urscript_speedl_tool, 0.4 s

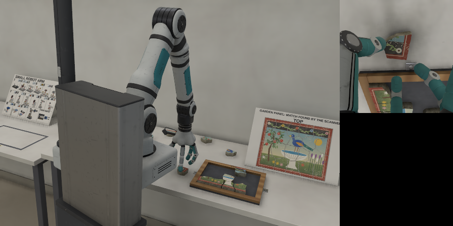R 95 676 1275, 0 100 -1, 98 0 19, 56, tips 0 -36 147, 113 -37 129, 21 29 147, -21 30 147, -112 -36 130. Base. Camera 746, 2 33 94, 100 -5 0

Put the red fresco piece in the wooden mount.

speedl(in_tool([0.001, 0.001, 0.089, 0.00, 0.01, 0.10]), a=5)
rq_move(163)
set_thumb([0.000, 0.000, 0.000])
set_index([0.000, 0.000, 0.000])
set_middle([0.000, 0.000, 0.000])
set_ring([0.000, 0.000, 0.000])
set_little([0.000, 0.000, 0.000])
set_base([0.000, 0.000, 0.000])
